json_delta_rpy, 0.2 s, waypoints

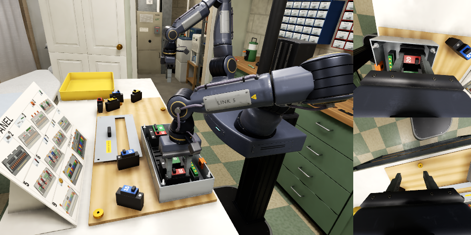R 320 -297 183, 0 0 -100, 13 99 0, 60. L 435 319 85, 0 0 -100, 100 2 0, 43. Base. Camera 602 810 532, -26 -85 -45, -96 27 6

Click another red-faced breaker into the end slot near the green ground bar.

{"right": {"position": {"x": 0.0, "y": -0.1, "z": -0.2}}, "left": {"position": {"x": -0.3, "y": -0.1, "z": 0.2}, "rotation": {"roll": -0.1, "pitch": 0.0, "yaw": -0.1}, "grip": 0.49}, "base": {"forward": -0.1, "left": 0.2, "turn_left": 0.0}}
